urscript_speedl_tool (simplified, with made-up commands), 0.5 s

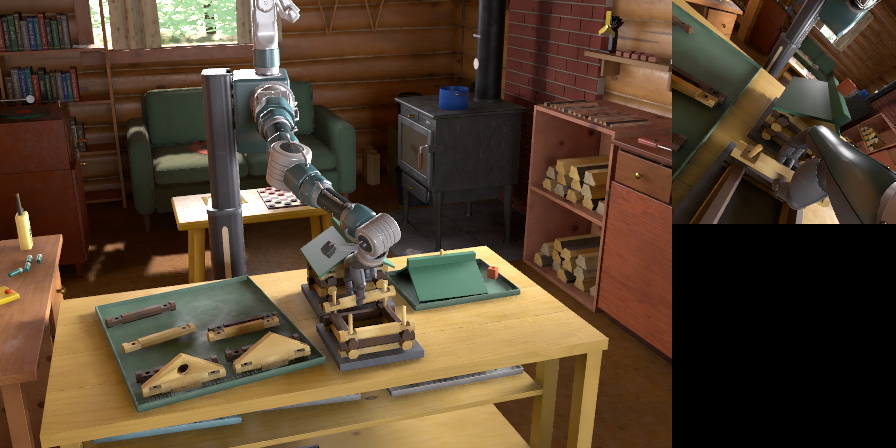R 34 720 1512, 0 100 5, -27 -5 96, 17, tips 14 30 124, 23 62 125, 6 63 124, -10 43 56, -22 42 51. Base. Camera 810, -1 34 94, 100 2 0

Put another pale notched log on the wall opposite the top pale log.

speedl(in_tool([0.000, -0.001, 0.026, 0.00, 0.00, 0.00]), a=5)
rq_move(249)
set_thumb([0.000, 0.000, 0.000])
set_index([0.000, 0.000, 0.000])
set_middle([0.000, 0.000, 0.000])
set_ring([0.000, 0.000, 0.000])
set_little([0.000, 0.000, 0.000])
set_base([0.000, 0.000, 0.000])
